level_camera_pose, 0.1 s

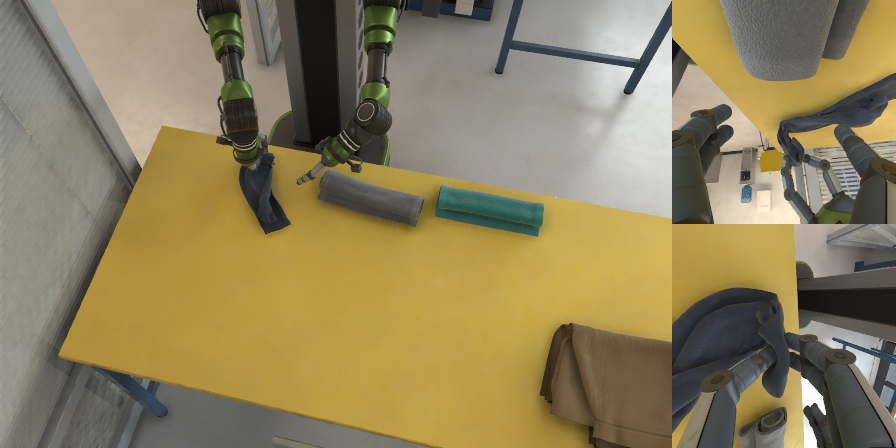R -254 1440 1001, 12 86 50, 20 -51 83, 2, tips 0 -13 146, 12 7 148, -12 7 148. L -112 1453 965, -59 79 17, -43 -13 -89, 105, tips 0 62 146, 12 -60 147, -12 -60 146. Base. Camera 2328, -3 88 47, 100 3 0
R436860500512586550520449583002t500500500i500500500m500500500 L472863491441579517457487411105t500500500i500500500m500500500 B500500500

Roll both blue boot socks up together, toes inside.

R436862500513583555520444580000t500511496i500489495m500491496 L472863491441579517457487411106t500501500
